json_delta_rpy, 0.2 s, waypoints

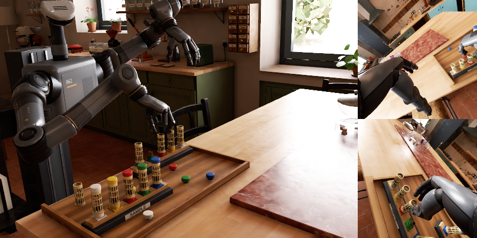R 525 -113 135, 0 0 -100, 97 26 0, 27, tips 17 28 124, 26 72 125, 6 70 125, -13 40 67. L 504 161 334, 0 0 -100, -97 26 0, 96, tips 17 13 122, 29 -106 123, 6 -107 125, -18 -107 121. Camera 1049 -1195 549, -37 88 -30, 93 37 -4

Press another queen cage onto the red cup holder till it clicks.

{"right": {"position": {"x": 0.4, "y": 1.7, "z": 1.0}, "rotation": {"roll": -0.1, "pitch": 0.0, "yaw": 0.1}, "grip": 0.32, "thumb": {"thumb_x": 0.1, "thumb_y": -2.9, "thumb_z": 0.0}, "index": {"index_x": -0.5, "index_y": -2.3, "index_z": -0.5}, "middle": {"middle_x": 0.0, "middle_y": 1.1, "middle_z": -0.5}, "ring": {"ring_x": 0.0, "ring_y": -0.7, "ring_z": -0.5}}, "left": {"position": {"x": -0.4, "y": 0.4, "z": 0.2}, "rotation": {"roll": 0.0, "pitch": 0.0, "yaw": 0.1}}}
